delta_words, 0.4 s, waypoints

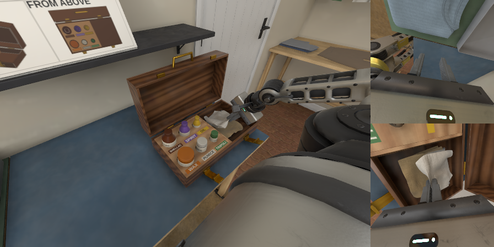R 197 421 454, -31 87 39, -55 -50 67, 3. L -439 306 -126, 26 94 21, -64 1 77, 39. Base. Head -40 45. Camera 497, 0 71 71, 100 0 0

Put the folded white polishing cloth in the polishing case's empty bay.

R right 4 down 9 near 6 tipnear 1 tipright 1 open 3 L tipnear 1 tipleft 1 B500500500
